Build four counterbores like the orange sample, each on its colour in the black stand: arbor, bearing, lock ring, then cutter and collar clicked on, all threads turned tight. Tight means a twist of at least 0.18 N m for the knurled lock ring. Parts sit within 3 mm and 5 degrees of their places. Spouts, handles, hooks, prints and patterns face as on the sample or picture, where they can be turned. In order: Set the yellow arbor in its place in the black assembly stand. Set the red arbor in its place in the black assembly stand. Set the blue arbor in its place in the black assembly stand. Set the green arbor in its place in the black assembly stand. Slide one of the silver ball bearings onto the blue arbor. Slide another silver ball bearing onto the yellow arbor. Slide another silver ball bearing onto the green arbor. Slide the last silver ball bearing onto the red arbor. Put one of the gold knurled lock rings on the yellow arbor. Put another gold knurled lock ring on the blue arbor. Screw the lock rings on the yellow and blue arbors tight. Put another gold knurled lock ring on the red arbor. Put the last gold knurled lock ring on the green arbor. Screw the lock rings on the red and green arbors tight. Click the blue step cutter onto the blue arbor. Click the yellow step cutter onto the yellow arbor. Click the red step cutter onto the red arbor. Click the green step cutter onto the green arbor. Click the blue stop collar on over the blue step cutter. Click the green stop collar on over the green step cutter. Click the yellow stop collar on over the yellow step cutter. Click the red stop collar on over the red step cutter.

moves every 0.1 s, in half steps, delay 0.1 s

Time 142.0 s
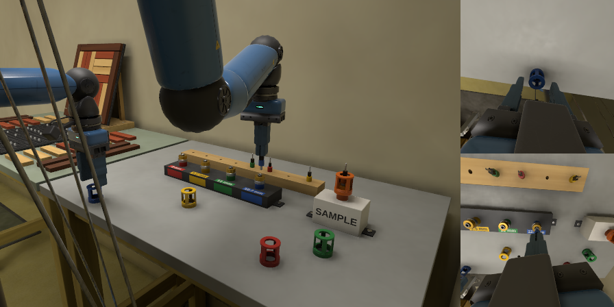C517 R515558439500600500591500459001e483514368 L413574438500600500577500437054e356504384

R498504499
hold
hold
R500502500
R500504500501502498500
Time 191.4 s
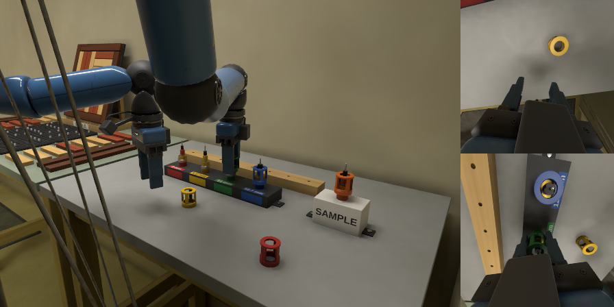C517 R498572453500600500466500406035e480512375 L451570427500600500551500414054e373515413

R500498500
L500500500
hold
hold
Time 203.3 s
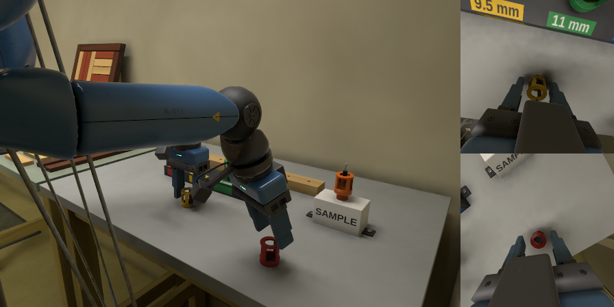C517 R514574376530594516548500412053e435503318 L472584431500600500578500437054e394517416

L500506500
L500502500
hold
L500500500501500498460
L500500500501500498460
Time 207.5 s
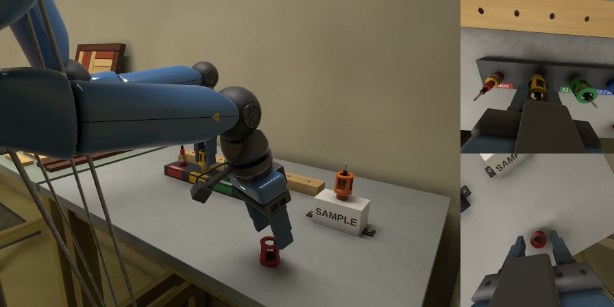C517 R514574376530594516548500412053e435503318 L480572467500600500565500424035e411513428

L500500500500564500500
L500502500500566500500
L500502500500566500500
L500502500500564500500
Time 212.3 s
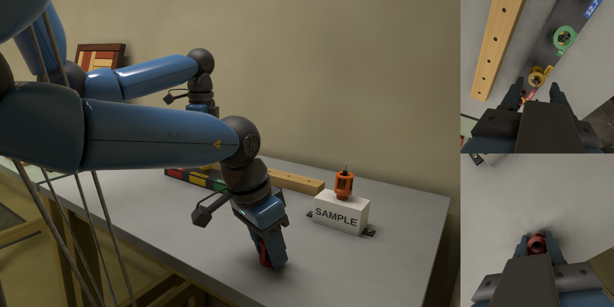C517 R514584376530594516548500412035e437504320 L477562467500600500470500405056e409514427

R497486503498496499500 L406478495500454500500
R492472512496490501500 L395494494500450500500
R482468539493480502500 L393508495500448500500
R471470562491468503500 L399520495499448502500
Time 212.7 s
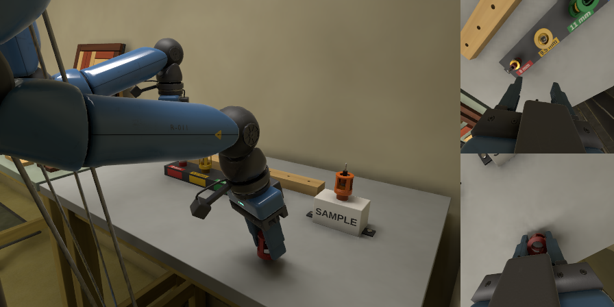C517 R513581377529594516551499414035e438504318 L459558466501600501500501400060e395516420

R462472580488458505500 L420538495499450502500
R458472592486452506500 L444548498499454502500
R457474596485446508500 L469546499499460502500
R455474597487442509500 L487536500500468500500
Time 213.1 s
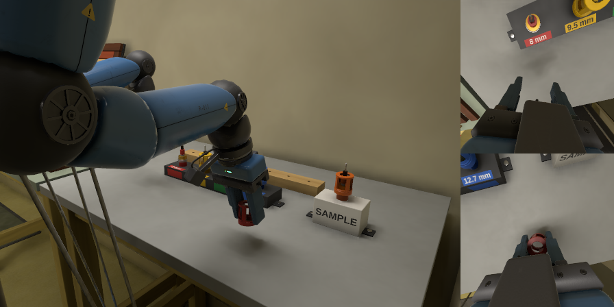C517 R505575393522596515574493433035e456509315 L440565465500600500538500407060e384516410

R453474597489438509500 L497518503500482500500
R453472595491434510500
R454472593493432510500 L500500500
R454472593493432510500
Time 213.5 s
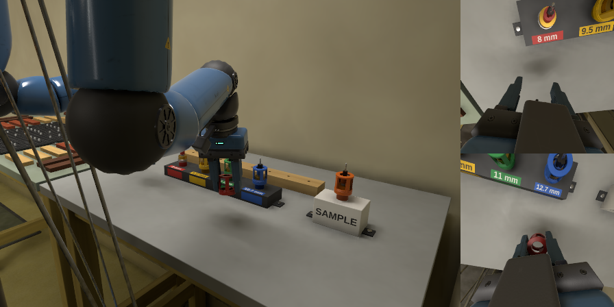C517 R495569414509599513597494475035e468515330 L439570465500600500552500415060e383516409

R454472593495432511500
R454472593499430512500
R454470593503430511500
R453470595505432512500
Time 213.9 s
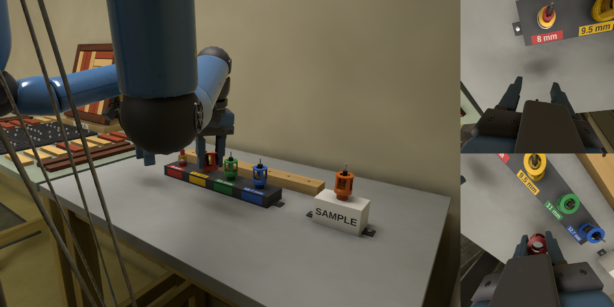C517 R483562438493599510594503535035e474517351 L439570465500600500552500414060e383516409

R454470593505434512500
R454470591507436511500
R454470593511440512500
R454472593511444512500
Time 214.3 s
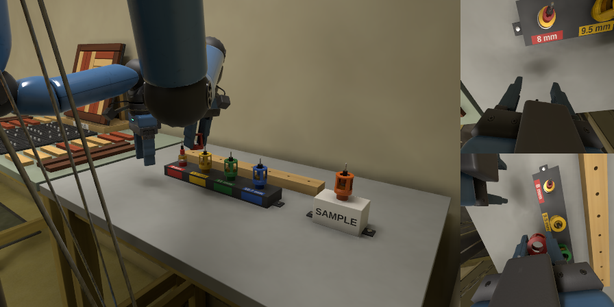C517 R473556459480598507564507576035e476513373 L439570465500600500552500414060e383516409

R457476589512448510500
R461484582512452510500
R469508564512458510500
R479532544512466508500
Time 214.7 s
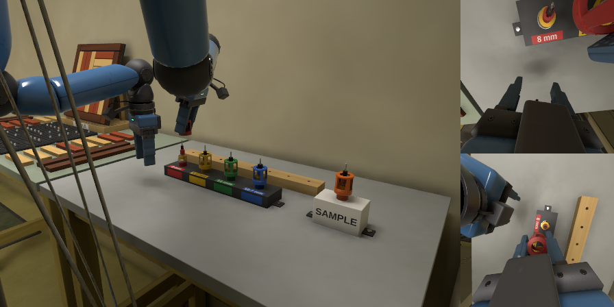C517 R463552478470595505529504596035e476504393 L439570465500600500552500414060e383516409

R490554520509480505500
R499564504504492501500
R501556496
R501540496
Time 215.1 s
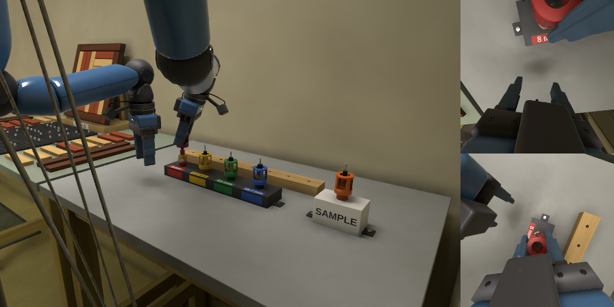C517 R461564482466594505515501599035e476501400 L439570465500600500552500414060e383516409

R501520498
R500506500
hold
hold
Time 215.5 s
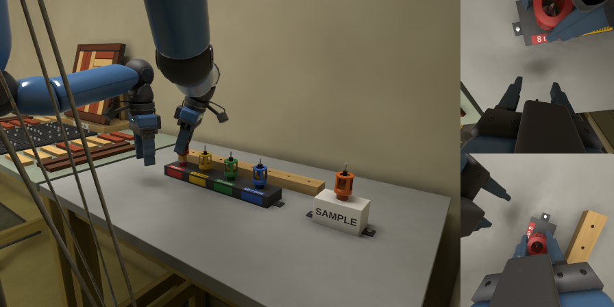C517 R461568482466594505516500599035e476500400 L439570465500600500552500414060e383516409

R501502498 L482492497
R501508498 L464484496
R500510500 L445478494
R498510499500506500500 L437476494
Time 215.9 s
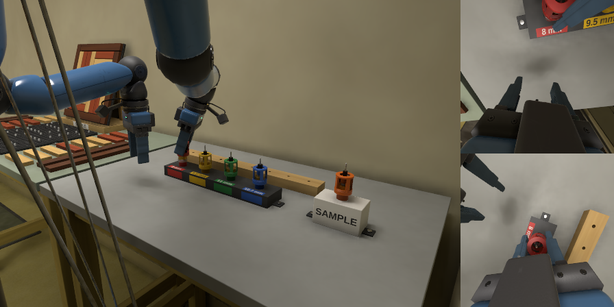C517 R461569482466594505516500599035e476500400 L434568465500600500551500414060e381516406

R499512502500530500500 L446480492
R501516502501554498500 L464486496
R503518505501566498500 L483494501
R503520505501570498500
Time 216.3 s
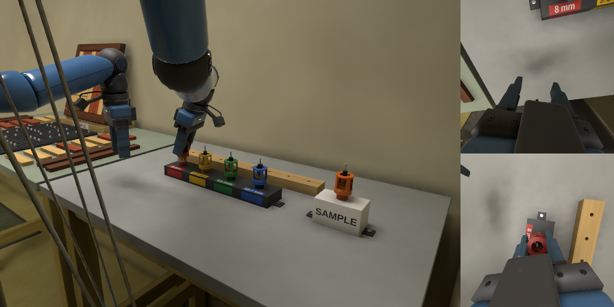C517 R461569482469594515542500591035e476503396 L423564463500600500551500414060e378514399

R503520505498570499500
R503522505498570499500 L501502504500500500500
R503520505498570499500
R504508501498568499500
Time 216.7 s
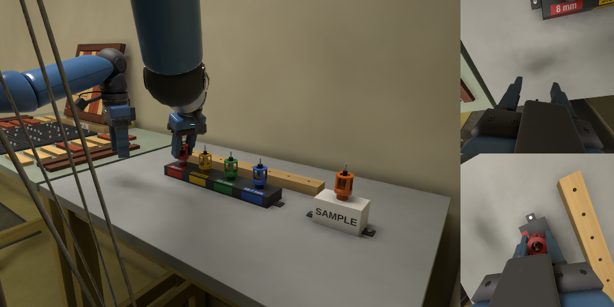C517 R462572483480594528582500557035e474508387 L423564464500600500552500414060e377514399

R504500499500568500500 L501498498
R504498499500568500500
R504500499500566500500
R504502501500562500500
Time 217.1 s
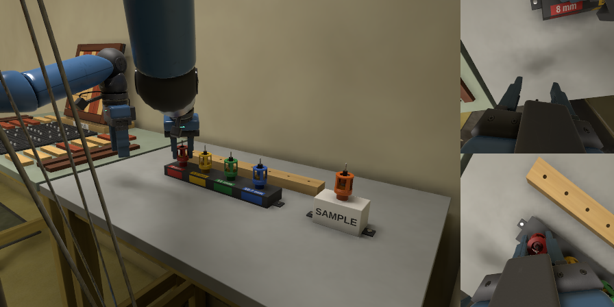C517 R462572483497594534600500508035e471509384 L423564464500600500552500414060e377514399

R502502501500540500500
hold
hold
hold
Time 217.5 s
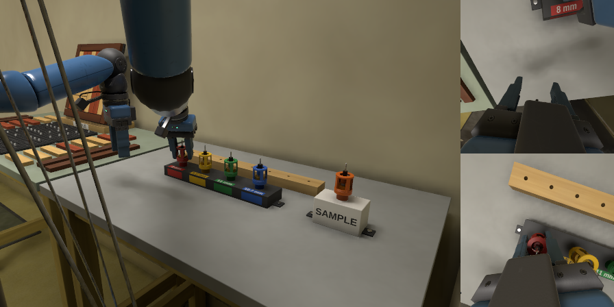C517 R463573483506594534599500484035e469509384 L423564464500600500552500414060e377514399

hold
hold
R500504500 L489500507
R500508500 L478500517
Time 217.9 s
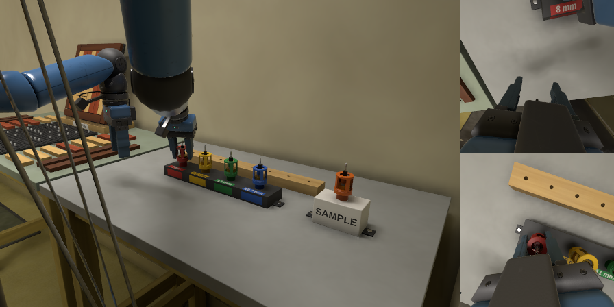C517 R463573483505594534599500484035e469509384 L423564464500600500551500414060e377514399

R500510500 L472498525
R501516498 L467498528
R501524498 L472500523
R501530498 L480502517
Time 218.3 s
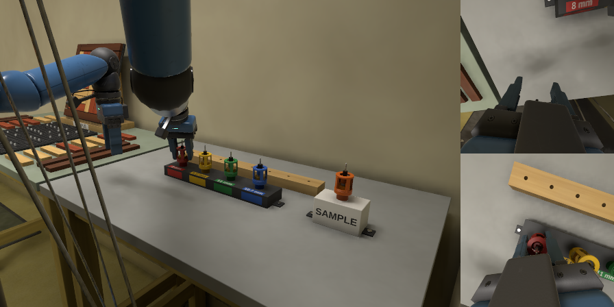C517 R463573483505594534599500484035e469509385 L416564469500600500552500414060e380514398

L490502512
hold
R501520498
R501510498
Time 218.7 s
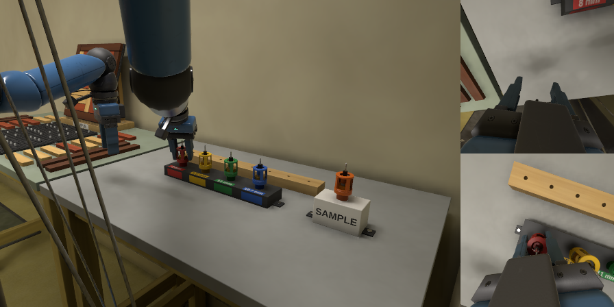C517 R463573483506594535599500484035e469509385 L414564470500600500551500414060e382515398

R501502498
R500494500
R500488500
R500484500
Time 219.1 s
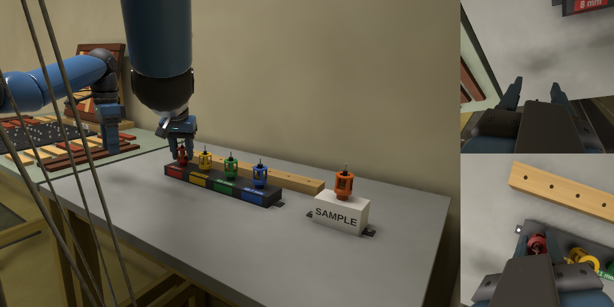C517 R463573483505594533599500484035e469509384 L414564471500600500552500414060e381515398

R500488500
hold
hold
hold
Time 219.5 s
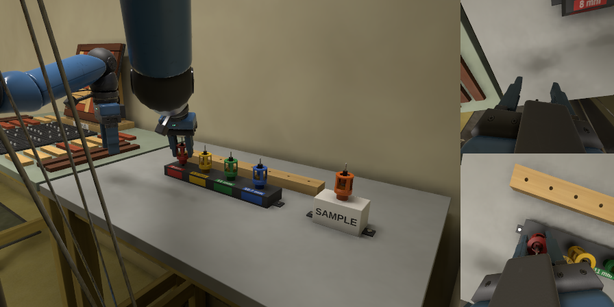C517 R463571483505594534599500484035e469509384 L414564471500600500552500414060e381515398

R501506498 L500500500
R501512498 L500500500
R500512500
R500508500500500500521
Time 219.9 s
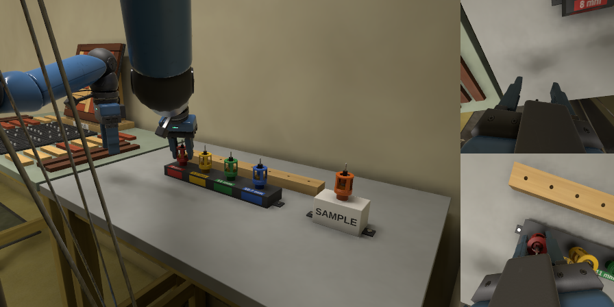C517 R463573483505594534599500484035e469509384 L414564471500600500552500414060e382515398

R500504500
hold
hold
hold
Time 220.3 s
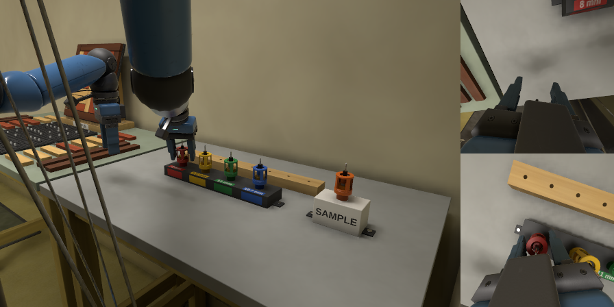C517 R463574483505594534599500484054e469509385 L414564471500600500552500414060e382515398

hold
R501496498
R501484498
R499470498
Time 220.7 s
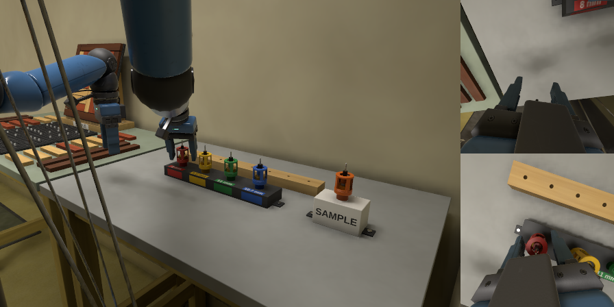C517 R463573483505594534599500484056e469509384 L414564471500600500552500414060e382515398

R497460495498502499500
R496458486496502501500
R490466462491504503500
R481476436486506504504
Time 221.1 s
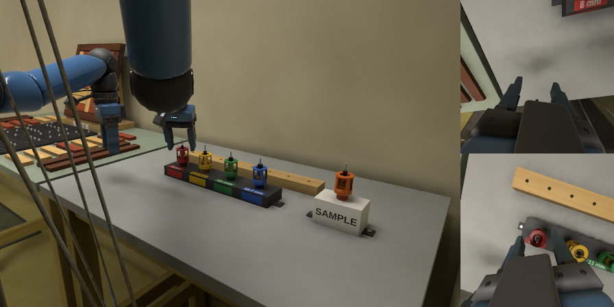C517 R462565480505595532599500483056e469510383 L414564471500600500552500414060e382515398

R476480418484508504500
R473482407482508505500
R473482402479510506500
R474482405479510506500
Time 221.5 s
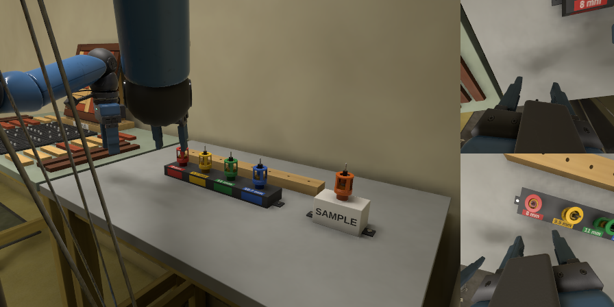C517 R457560462503598519597502477060e469513374 L414564471500600500552500414060e382515398

R477484416480510504500
R481488430480510503500
R484492447482508503500
R489494466487506502500
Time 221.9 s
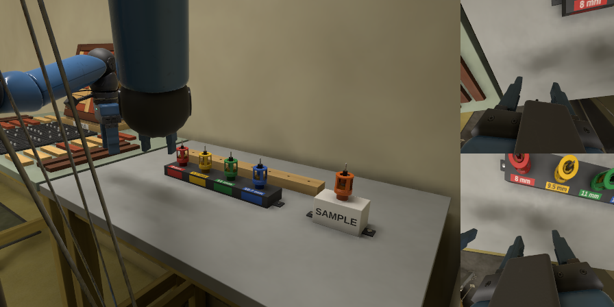C517 R453557446501600507595501470060e469515366 L414564471500600500552500414060e382515398

R495498482491504502500
hold
hold
hold
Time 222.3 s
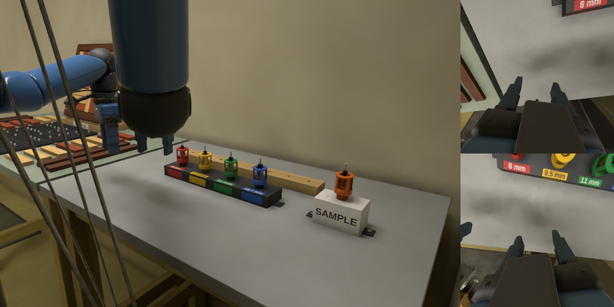C517 R451556441500600500594500467060e469515365 L414564471500600500552500414060e382515398

hold
hold
hold
hold
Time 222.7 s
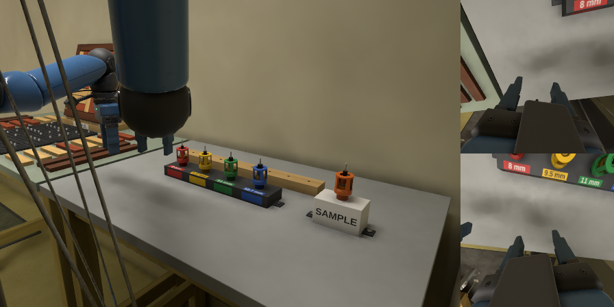C517 R451556441500600500594500467060e469515365 L414564471500600500552500414060e382515398

hold
hold
hold
hold
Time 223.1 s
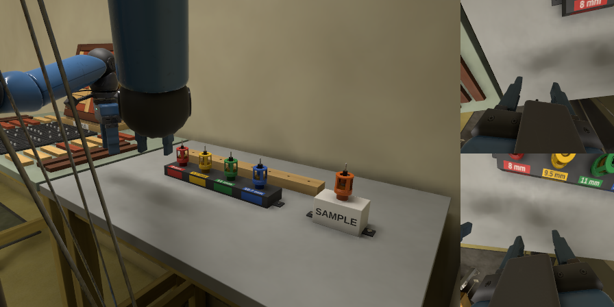C517 R451556441500600500594500467060e469515365 L414564471500600500552500414060e382515398

done
